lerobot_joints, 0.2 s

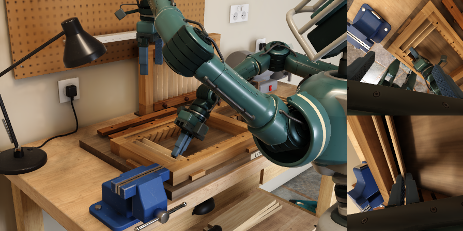R joints 103 -6 -109 84 -67 33 -100, 394 240 66, 0 64 -77, 1 -77 -64, 5. L joints 152 46 -125 81 127 -109 59, 420 317 347, 0 0 -100, 50 -87 0, 110. Torso joints 352. Base. Camera -411 1038 621, 67 -65 -36, -69 -72 2
{"right_j1.pos": 103.5, "right_j2.pos": -6.0, "right_j3.pos": -108.7, "right_j4.pos": 83.5, "right_j5.pos": -66.9, "right_j6.pos": 32.5, "right_j7.pos": -100.0, "right_grip.pos": 4, "left_j1.pos": 151.7, "left_j2.pos": 45.6, "left_j3.pos": -124.9, "left_j4.pos": 81.3, "left_j5.pos": 127.1, "left_j6.pos": -109.5, "left_j7.pos": 59.0, "left_grip.pos": 100, "t1.pos": 351.9, "forward.pos": 0.0, "left.pos": 0.0, "turn_left.pos": 0.0}

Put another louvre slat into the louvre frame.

{"right_j1.pos": 103.4, "right_j2.pos": -6.0, "right_j3.pos": -108.7, "right_j4.pos": 83.4, "right_j5.pos": -66.9, "right_j6.pos": 32.6, "right_j7.pos": -100.1, "right_grip.pos": 15, "left_j1.pos": 151.7, "left_j2.pos": 45.6, "left_j3.pos": -124.9, "left_j4.pos": 81.3, "left_j5.pos": 127.1, "left_j6.pos": -109.5, "left_j7.pos": 59.0, "left_grip.pos": 100, "t1.pos": 351.9, "forward.pos": -0.1, "left.pos": -0.2, "turn_left.pos": 0.0}
